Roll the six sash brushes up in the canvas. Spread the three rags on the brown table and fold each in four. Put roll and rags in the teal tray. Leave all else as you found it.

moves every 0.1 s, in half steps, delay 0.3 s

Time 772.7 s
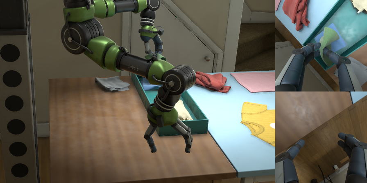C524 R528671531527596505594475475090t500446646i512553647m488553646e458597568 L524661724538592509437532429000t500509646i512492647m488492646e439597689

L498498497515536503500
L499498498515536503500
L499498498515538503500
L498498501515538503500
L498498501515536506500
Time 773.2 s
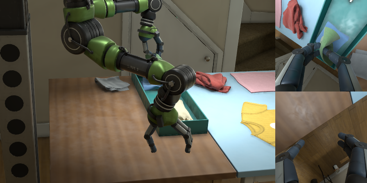C524 R528671531527596505594475475090t500446646i512553647m488553646e458597568 L524661723539592508418539457000t500509646i512491647m488492646e439597688

L498498501516536507500
L498500501516536507500
L498500501514538508500
L497500504514536508500
L498498505514536508500
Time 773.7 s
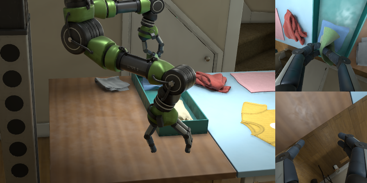C524 R528671531527596505594475475090t500446646i512553647m488553646e458597568 L524661723538592508409538487000t500509645i512492647m488492646e439597688

L498500505514536508500
L498500505513538511500
L498500505513538511500
L498500505513538511500
L499500507513538511500
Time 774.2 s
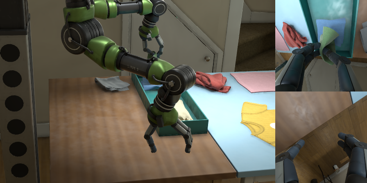C524 R528671531527596505594475475090t500446646i512553647m488553646e458597568 L524661724533594507407532517000t500508645i512492647m488492646e441596687

L499500510511538512500
L499500510511538512500
L499502510511538512500
L498502508510538513500
L499502510510538513500
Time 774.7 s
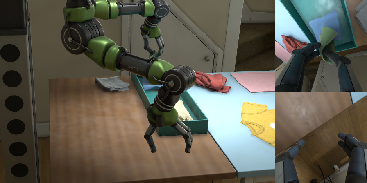C524 R528671531527596505594475475090t500446646i512553647m488553646e458597568 L524661726526596507414520547000t500508645i512492647m488492646e442596687

L499502510510538513500
L499502510509538511500
L497504511507538512500
L497504511507538512500
L498504513509538511500
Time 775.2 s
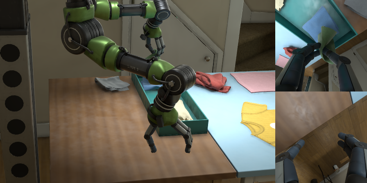C524 R528671531527596505594475475090t500446646i512553647m488553646e458597568 L524662728519598507431508572000t500508645i512492647m488492646e443596687

L500504512509540511500
L499506510506540510500
L497506511506540510500
L497508511505538509500
L497508511507538508500
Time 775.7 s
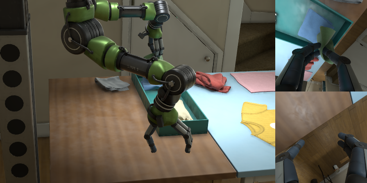C524 R528671531527596505594475475090t500446646i512553647m488553646e458597568 L523663731511599508455498589000t500508645i512492647m488492646e443596687

L498506508506532506500
L497504506505526504500
hold
L499500503500506500500
hold
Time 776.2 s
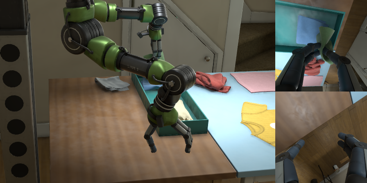C524 R528671531527596505594475475090t500446646i512553647m488553646e458597568 L523665733507599509481493598000t500508645i512492647m488492646e441597686

hold
hold
hold
hold
hold
hold
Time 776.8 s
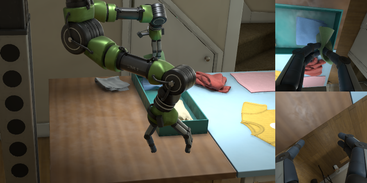C524 R528671531527596505594475475090t500446646i512553647m488553646e458597568 L523665733508599509483493598000t500508645i512492647m488492646e440597686

L498508497
L500516491503500501500
L501520486
L501520481505500502500
L502516478
L503514477505500502500
L503512477
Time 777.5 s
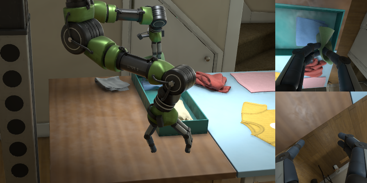C524 R528671531527596505594475475090t500446646i512553647m488553646e458597568 L524668731507599510483491598000t500508645i512492647m488492646e441596686

L502512476504500503500
L502512476504500503500
L502512476504500503500
L503512477504500503500
L503512480504500503500
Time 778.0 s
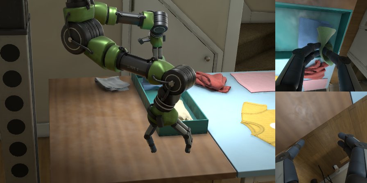C524 R528671531527596505594475475090t500446646i512553647m488553646e458597568 L524671726505599514483487598000t500508645i512492647m488492646e442596685

L505514476505500502500
L505520472508500502500
L506524469508500502500
L506526469509498504500
L504528470509498504500
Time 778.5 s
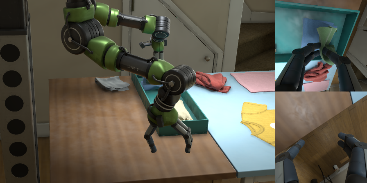C524 R528671531527596505594475475090t500446646i512553647m488553646e458597568 L526675721504598518484483597000t500508645i512492647m488492646e445596684

L504528470509500504500
L502530471509500504500
L505530472508500502500
L505530472510500501500
L505530472510500501500
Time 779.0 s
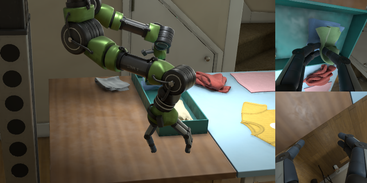C524 R528671531527596505594475475090t500446646i512553647m488553646e458597568 L527681714500597525484475596000t500508645i512492647m488493646e452594683

L503532473511500503500
L504530475509500504500
L503524477508498502500
L501518481
L500510488503500501500
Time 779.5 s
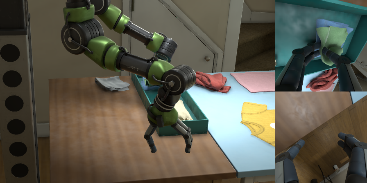C524 R528671531527596505594475475090t500446646i512553647m488553646e458597568 L528688708498594533484467593000t500508645i512492647m488492646e463590679

hold
hold
hold
hold
L497486506496500497500
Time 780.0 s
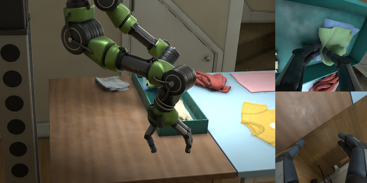C524 R528671531527596505594475475090t500446646i512553647m488553646e458597568 L529691705497593536484464592000t500508645i512492647m488492646e470587677

L496472514493500495500
L492454523487500493500
L491440528484500493500
L489430534483502491500
L489428534483502491500
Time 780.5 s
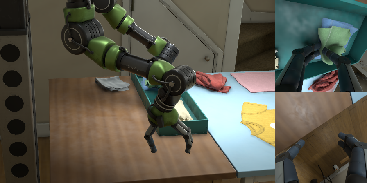C524 R529671531527596505594475475090t500446646i512553647m488553646e458597568 L529687707499595532484468593000t500508645i512492647m488492646e461591679

L489428529485502490500
L489428525485502490500
L484426520484502488500
L481426515486502487500
L472428504487502489500
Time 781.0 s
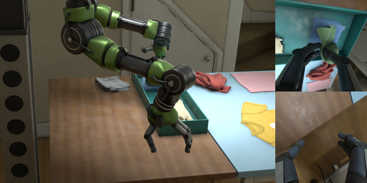C524 R528671531527596505594475475090t500446646i512553647m488553646e458597568 L527672713506598520483482597000t500508645i512492647m488492646e444596683

L467434494487502489500
L459442480490502490500
L453454469490502490500
L447468459493502492500
L447482454494500494500
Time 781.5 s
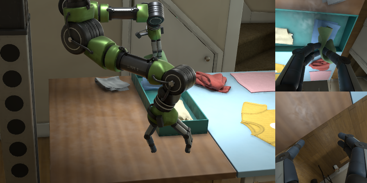C524 R528671531527596505594475475090t500446646i512553647m488553646e458597568 L521656713515598509483494598000t500508645i512492647m488492646e430597683

L454492459495500496500
L462498466
L468500472
L465500471497500499500
L455500461
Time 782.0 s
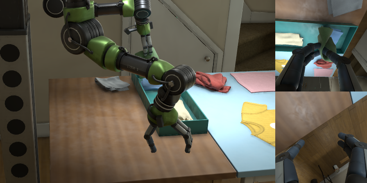C524 R528671531527596505594475475090t500446646i512553647m488553646e458597568 L511652704520598505484499599000t500508645i512492647m488492646e416597682

L443500452497502499500
L436502444
L434504443496502500500
L434508443
L435510442497500502500
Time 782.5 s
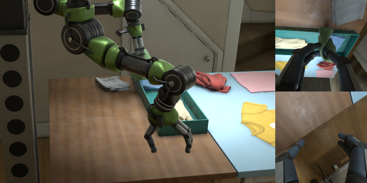C524 R528671531527596505594475475090t500446646i512553647m488553646e458597568 L501652694521598504485500599000t500508645i512492647m488492646e406595685

L435514442
L436518444497500504500
L437526446496500505500
L439534449496500505500
L447546454497500506500
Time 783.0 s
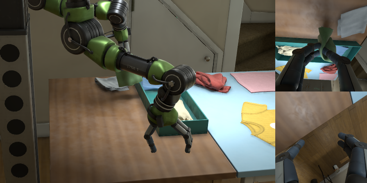C524 R528671531527596505594475475090t500446646i512553647m488553646e458597568 L487655681520598502485501599000t500508645i512492647m488492646e398592694

L455556461497500506500
L471556473497500506500
L482548485497500506500
L492528493
L496512497
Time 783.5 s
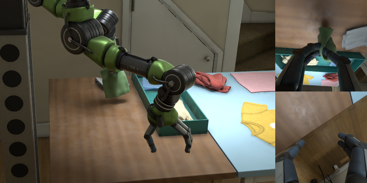C524 R528671531527596505594475475090t500446646i512553647m488553646e458597568 L476665671516599501484502599000t500508645i512492647m488492646e400591702

hold
hold
hold
hold
hold
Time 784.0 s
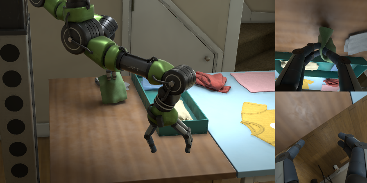C524 R528671531527596505594475475090t500446646i512553647m488553646e458597568 L475669671514599499484503599000t500508645i512492647m488492646e401592701

hold
hold
hold
hold
L499508498
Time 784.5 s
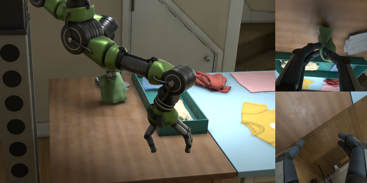C524 R528671531527596505594475475090t500446646i512553647m488553646e458597568 L475669671514599499484503599000t500508645i512492647m488492646e401592701

L499518494503500501500
L500522488
L502520483504500503500
L503518480504500503500
L503516477505500504500
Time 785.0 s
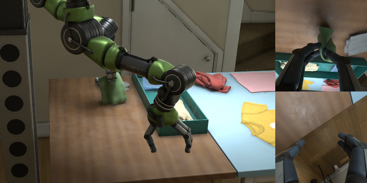C524 R528671531527596505594475475090t500446646i512553647m488553646e458597568 L475671670514599500484502599000t500508645i512492647m488492646e402592701

L503514477
L503512477504500503500
L503512477504500503500
L503512477505500504500
L502512478
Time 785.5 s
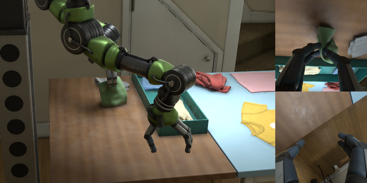C524 R528671531527596505594475475090t500446646i512553647m488553646e458597568 L476675665512599503484499599000t500508645i512492647m488492646e408594699

L502510478504500503500
L502514476506498503500
L504520470508498502500
L505524468509498504500
L506526467509500504500
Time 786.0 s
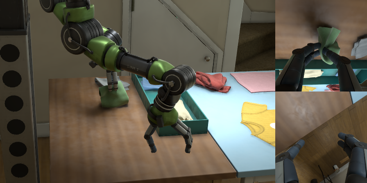C524 R528671531527596505594475475090t500446646i512553647m488553646e458597568 L477678660509599507484495599000t500508645i512492647m488492646e414596695

L506528469509500504500
L504528470509500504500
L503530473509498504500
L505530472512498505500
L505530472512500505500
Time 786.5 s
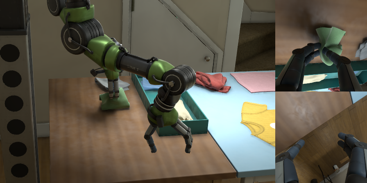C524 R528671531527596505594475475090t500446646i512553647m488553646e458597568 L479684653506599515484486598000t500508645i512492647m488492646e425597686

L504530470512500505500
L504530470512500505500
L504530470512498505500
L502524476511498503500
L501516481508500502500
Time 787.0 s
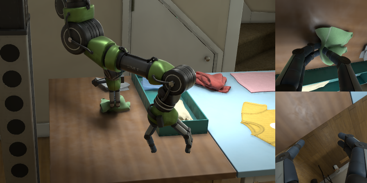C524 R528671531527596505594475475090t500446646i512553647m488553646e458597568 L480691646502597524484476596000t500508645i512492647m488492646e435597673

L500508491
hold
hold
hold
L498500501t500489495i500508496m500507497
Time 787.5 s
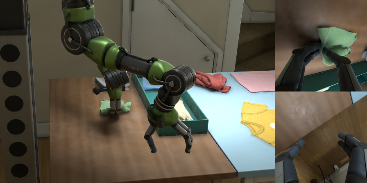C524 R528671531527596505594475475090t500446646i512553647m488553646e458597568 L481695642501595530484470594000t500508645i512492647m488492646e442594664

L499498498t500501498i500497498m500497499
L500498496t500515500i500485500m500485500
Lt500520500i500482500m500482500
L499498498t500518501i500484501m500484501
L499498498t500509500i500492500
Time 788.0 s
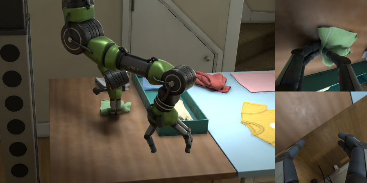C524 R528671531527596505594475475090t500446646i512553647m488553646e458597568 L481695642500595530484471594006t500512644i512488646m488488646e442594663

L499498498t500503500m500497500
L498498497
hold
L498498497
L499498498
